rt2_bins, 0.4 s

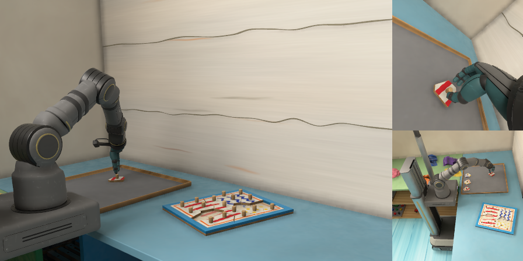R 517 340 810, 0 0 -100, 56 83 0, 26, tips 13 20 104, 18 59 105, 4 59 105. Base. Camera -435 -1113 1228, 68 71 -16, 72 -69 -3

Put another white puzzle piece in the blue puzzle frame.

0 128 128 123 128 128 128 172 128 128 128 128 128 128 128 128 128 128 128 128
